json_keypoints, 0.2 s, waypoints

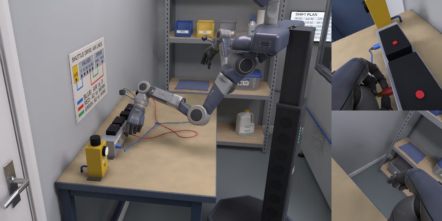R 460 -240 228, 15 15 -98, 71 -71 0, 96, tips 15 -12 123, 21 106 124, 4 106 125, -13 107 122, -28 104 102. L 514 490 35, 25 14 -96, 47 -88 -1, 1, tips 14 -36 105, 19 -59 108, 7 -45 63, -10 -43 56, -22 -42 51. Base. Camera -365 1554 725, 49 -78 -38, -85 -53 0
{"right": {"points": [441.8, -257.3, 345.2, 418.6, -198.8, 227.7, 500.6, -280.9, 228.0], "thumb": [15.0, -12.0, 123.1], "index": [21.1, 105.6, 124.2], "middle": [4.0, 106.3, 125.3], "ring": [-12.5, 106.7, 121.6], "little": [-28.1, 104.4, 102.2]}, "left": {"points": [483.1, 472.6, 149.7, 518.5, 480.4, 34.9, 508.5, 499.1, 35.0], "thumb": [14.4, -35.8, 105.3], "index": [19.1, -58.7, 108.0], "middle": [6.6, -45.3, 62.6], "ring": [-10.3, -42.9, 55.7], "little": [-22.0, -41.8, 51.1]}, "base": [0.0, 0.0, 0.000]}

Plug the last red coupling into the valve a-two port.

{"right": {"points": [442.6, -257.0, 344.9, 419.4, -198.6, 227.4, 501.3, -280.7, 227.6]}, "left": {"points": [485.3, 473.3, 149.2, 521.5, 479.1, 34.3, 509.9, 501.0, 34.4], "thumb": [14.4, -32.8, 106.3], "index": [18.1, -61.7, 108.0], "middle": [6.6, -44.9, 63.0], "ring": [-10.6, -42.3, 55.9], "little": [-21.5, -41.8, 51.3]}, "base": [0.1, 0.1, 0.000]}
